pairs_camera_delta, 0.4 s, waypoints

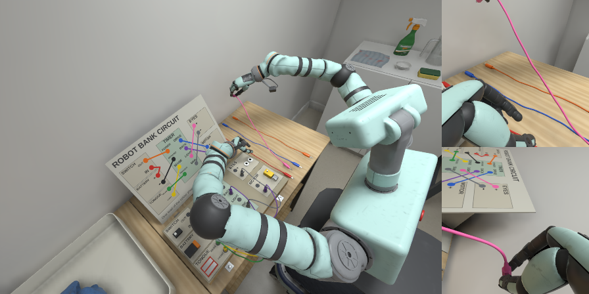R 58 -227 861, -35 40 85, -91 6 -41, 1, tips 12 30 104, 13 50 106, 5 37 55. L 119 5 832, 79 33 52, 19 68 -71, 12, tips 13 -22 104, 13 -56 106, 5 -36 62. Base. Camera 1568, -9 -64 -77

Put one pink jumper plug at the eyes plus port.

R: position x=+41 y=-59 z=-87 rotation rx=-21.2 ry=+10.3 rz=+15.6 grip=-1 thumb thumb_x=+0 thumb_y=+5 thumb_z=-1 index index_x=+1 index_y=-5 index_z=-1 middle middle_x=+0 middle_y=+0 middle_z=+0 | L: position x=+0 y=+0 z=+0 grip=+1 thumb thumb_x=+0 thumb_y=+0 thumb_z=+0 index index_x=+0 index_y=+0 index_z=-1 middle middle_x=+0 middle_y=+0 middle_z=+0 | base forward=+0 left=+0 turn_left=+0.0
